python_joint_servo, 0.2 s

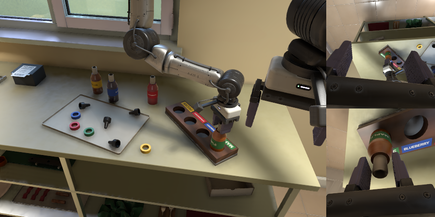R joints 15 1 -91 84 15 -83 -47, 151 107 144, 0 0 -100, -69 -72 0, 40. L joints 54 46 -62 109 67 -98 55, 483 234 457, 0 0 -100, 0 -100 0, 94. Torso joints 692. Base. Camera 849 169 718, -74 -31 -60, -40 92 2
right.servo_j([0.262, 0.024, -1.586, 1.471, 0.260, -1.450, -0.825])
right.gripper.move(0.040)
left.servo_j([0.939, 0.801, -1.078, 1.905, 1.171, -1.714, 0.967])
left.gripper.move(0.094)
torso.move(0.692)
base.move(0.000, 0.000, 0.000)

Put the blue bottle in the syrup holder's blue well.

right.servo_j([0.272, 0.044, -1.587, 1.547, 0.269, -1.504, -0.828])
